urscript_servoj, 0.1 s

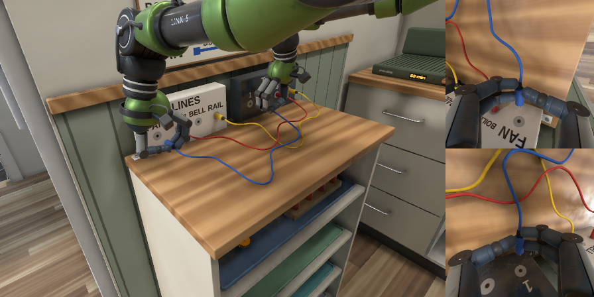R joints -17 19 60 -17 -80 -73, 550 -55 44, 2 41 -91, -7 91 40, 5, tips 0 -13 126, 12 9 130, -12 10 130. L joints 6 15 66 -16 -76 -94, 550 239 45, 3 -41 -91, 6 91 -41, 5, tips 0 12 126, 12 -10 129, -12 -11 131. Torso joints 842. Base. Camera 82 464 332, 69 -53 -50, -62 -78 -4
servoj([-0.2921, 0.3232, 1.0473, -0.2900, -1.3980, -1.2772]) # right
rq_move(244) # right
set_thumb([0.000, -0.013, 0.126]) # right
set_index([0.012, 0.009, 0.130]) # right
set_middle([-0.012, 0.010, 0.130]) # right
servoj([0.0966, 0.2550, 1.1478, -0.2776, -1.3186, -1.6456]) # left
rq_move(244) # left
set_thumb([0.000, 0.012, 0.126]) # left
set_index([0.012, -0.010, 0.129]) # left
set_middle([-0.012, -0.011, 0.131]) # left
set_torso([0.842])
set_base([0.000, 0.000, 0.0000])

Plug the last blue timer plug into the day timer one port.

servoj([-0.2931, 0.3148, 1.0641, -0.2902, -1.4048, -1.2780]) # right
rq_move(255) # right
set_thumb([0.000, 0.000, 0.118]) # right
set_index([0.012, -0.002, 0.123]) # right
set_middle([-0.012, -0.002, 0.123]) # right
servoj([0.0967, 0.2467, 1.1629, -0.2772, -1.3234, -1.6473]) # left
rq_move(255) # left
set_thumb([0.000, 0.000, 0.118]) # left
set_index([0.012, 0.001, 0.123]) # left
set_middle([-0.012, 0.001, 0.123]) # left
set_base([0.001, 0.000, -0.0001])
